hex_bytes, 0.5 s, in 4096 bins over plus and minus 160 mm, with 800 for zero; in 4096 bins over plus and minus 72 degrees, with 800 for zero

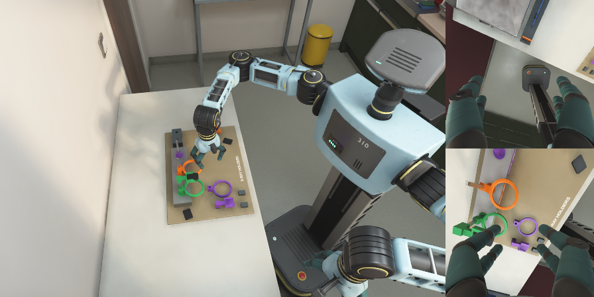R -51 882 652, -1 100 1, 86 0 51, 58, tips 19 -37 131, 19 37 131, -19 37 131, -19 -37 131. L 248 711 170, 0 100 0, -52 0 86, 112, tips 19 66 131, 19 -66 131, -19 -66 131, -19 66 131. Base. Camera 1066, 0 78 62, 100 0 0

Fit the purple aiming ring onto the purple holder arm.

6699E1CAB80E7F86FE78F800800800800800800800800800800800800800800800800800800000800800800800800800800800800800800800800800800
